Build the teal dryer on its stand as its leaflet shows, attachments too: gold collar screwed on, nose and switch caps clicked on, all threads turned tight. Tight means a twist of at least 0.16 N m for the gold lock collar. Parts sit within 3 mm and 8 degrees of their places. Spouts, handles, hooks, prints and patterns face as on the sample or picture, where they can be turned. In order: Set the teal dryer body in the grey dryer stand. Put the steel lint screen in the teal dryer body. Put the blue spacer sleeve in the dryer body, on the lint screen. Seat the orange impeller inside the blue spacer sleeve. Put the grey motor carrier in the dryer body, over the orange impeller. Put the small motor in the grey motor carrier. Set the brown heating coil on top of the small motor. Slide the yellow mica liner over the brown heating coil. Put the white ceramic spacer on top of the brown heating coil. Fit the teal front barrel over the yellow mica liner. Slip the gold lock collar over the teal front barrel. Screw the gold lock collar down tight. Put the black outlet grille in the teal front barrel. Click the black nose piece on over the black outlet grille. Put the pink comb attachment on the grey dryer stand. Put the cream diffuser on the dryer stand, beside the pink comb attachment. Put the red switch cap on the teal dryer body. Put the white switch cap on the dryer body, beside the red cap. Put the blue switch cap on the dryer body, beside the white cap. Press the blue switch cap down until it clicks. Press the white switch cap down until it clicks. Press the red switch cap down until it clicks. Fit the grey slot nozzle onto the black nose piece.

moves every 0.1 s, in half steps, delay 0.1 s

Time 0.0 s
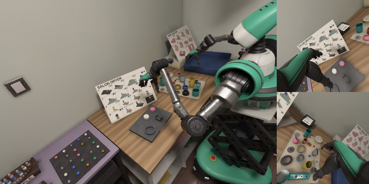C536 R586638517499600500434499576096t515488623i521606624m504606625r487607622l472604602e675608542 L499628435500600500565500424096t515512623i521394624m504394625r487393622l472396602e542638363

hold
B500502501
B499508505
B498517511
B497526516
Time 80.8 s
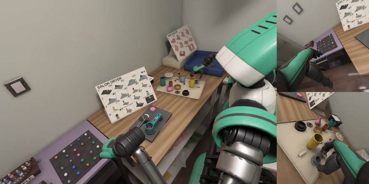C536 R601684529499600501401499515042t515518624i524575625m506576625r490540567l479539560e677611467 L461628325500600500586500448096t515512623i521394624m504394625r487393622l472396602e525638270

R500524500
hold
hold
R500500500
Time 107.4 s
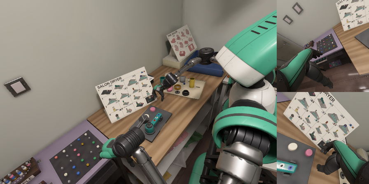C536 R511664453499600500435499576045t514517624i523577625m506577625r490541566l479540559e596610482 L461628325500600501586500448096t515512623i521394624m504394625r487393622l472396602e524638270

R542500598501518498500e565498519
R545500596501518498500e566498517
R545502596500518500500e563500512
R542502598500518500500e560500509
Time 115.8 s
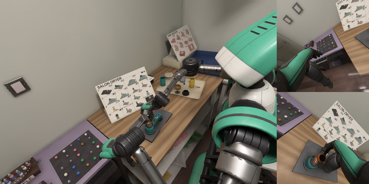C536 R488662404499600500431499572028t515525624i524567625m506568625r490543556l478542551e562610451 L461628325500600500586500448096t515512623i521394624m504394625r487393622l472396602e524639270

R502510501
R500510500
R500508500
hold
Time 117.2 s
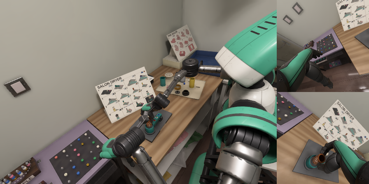C536 R488662404499600500431499572037t515520625i524572625m506573625r490542557l478541551e562611451 L461628325500600500586500448096t515512623i521394624m504394625r487393622l472396602e524639270

R502466501r500498507l500499504e499478498
R500472500l500499503
R501484498r500500503l500500502
Rr500500502
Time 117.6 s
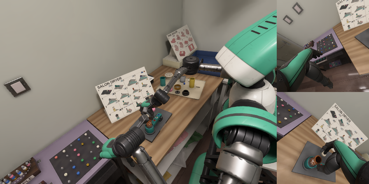C536 R488657404499600500431499572044t515517625i524576625m506576625r490541563l478540556e562607451 L461628325500600500586500448096t515512623i521394624m504394625r487393622l472396602e524638270

Rr500500502l501500502
hold
R501498502t500498500i500503500m500503500r500500502l501500502
R509496511t500496500i500504500m500504500
R522494525m500504500
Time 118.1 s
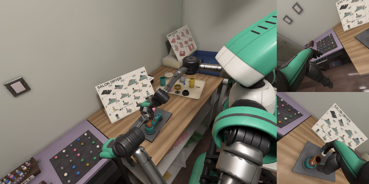C536 R489657405499600500431499572048t515515625i524579625m506579625r490541566l479540559e563607453 L461628325500600500586500448096t515512623i521394624m504394625r487393622l472396602e524638270

R539494545l500499501
R555494562501498498500
R568496574e565494577
R572498582500498500500e577494579
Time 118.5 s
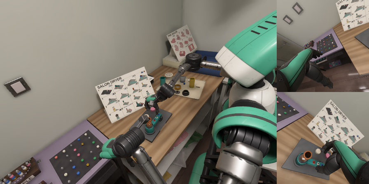C536 R498655415499600501430499571053t515513625i524580625m506581625r490541566l479539559e569607461 L461628325500600501586500448096t515512623i521394624m504394625r487393622l472396602e524638270

R572498582500498500500e586496575
R572496582501496498500e591498566
R572496582e599498560
R572498582499498498500e606500552
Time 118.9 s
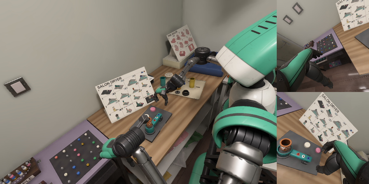C536 R514655432498600501428498570053t515513625i524580625m506581625r490541566l479539559e587606477 L461628325500600501586500448096t515512623i521394624m504394625r487393622l472396602e524638270

R572498582499498498500e612500543
R574498582501498498500
R574498582
R572500582500498500500
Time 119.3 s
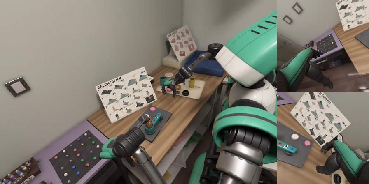C536 R532655453499600500427499569053t515513625i524580625m506581625r490541566l479539559e619607488 L461628325500600501586500448096t515512623i521394624m504394625r487393622l472396602e524638270

R572500582500496500500
R572500582501496498500
R572500582
R572500582500498500500
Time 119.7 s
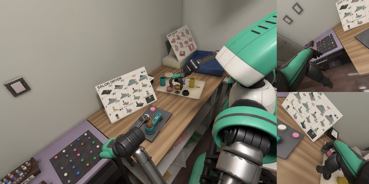C536 R547655470499600500426499567053t515513625i524580625m506581625r490541566l479539559e646608485 L461628325500600501586500448096t515512623i521394624m504394625r487393622l472396602e524638270

R574500582
R574500582500498500500
R572502582501498498500e586506450
R572502582501498498500e573508449
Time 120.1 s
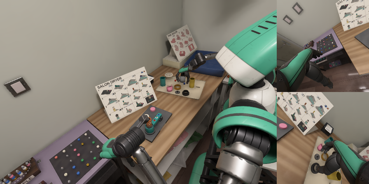C536 R564655488499600500424499565053t515513625i524580625m506581625r490541566l479539559e668609475 L461628325500600501586500448096t515512623i521394624m504394625r487393622l472396602e524638270

R571504584500496500500e565508448
R572506582e549504454
R572514580500498500500e537502461
R569520577501498498500e530502467
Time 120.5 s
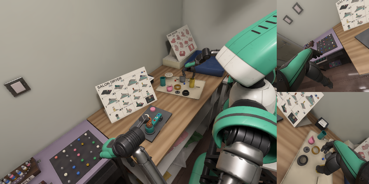C536 R577656503499600500423499564053t515513625i524580625m506581625r490541566l479539559e678610467 L461628325500600500586500448096t515512623i521394624m504394625r487393622l472396602e524638270

R556528564
R540534547
R524536526
R510530509
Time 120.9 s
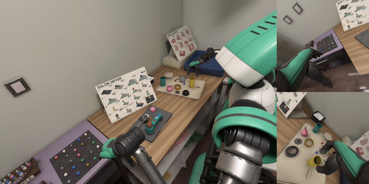C536 R589664516500600500423500563053t515513625i524580625m506581625r490541566l479539559e683610461 L461628325500600500586500448096t515512623i521394624m504394625r487393622l472396602e524639270

R501516502
hold
hold
R500498500500498500500
hold
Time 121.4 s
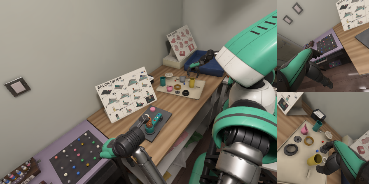C536 R589666516500600500423500563053t515513625i524580625m506581625r490541566l479539559e682610461 L461628325500600500586500448096t515512623i521394624m504394625r487393622l472396602e524639270

hold
R498510499
R498520499499500502500
R498528499
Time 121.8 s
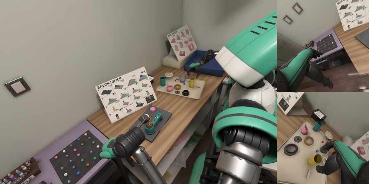C536 R588668516500600500422500563053t515513625i524580625m506581625r490541566l479539559e682609462 L461628325500600500586500448096t515512623i521394624m504394625r487393622l472396602e524639270

R498530501
R500526500
R500520500
hold
